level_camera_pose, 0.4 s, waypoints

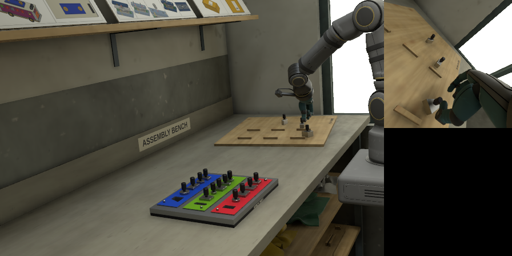R 386 366 1626, 2 100 2, 51 -2 86, 12, tips 14 22 90, 14 57 91, 6 36 62. Base. Camera 433, -2 21 98, 99 10 0
R596591657502600502551498586012t500500500i500500500m500500500 B500500500

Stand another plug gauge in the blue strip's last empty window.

R597599656501600502551497586012
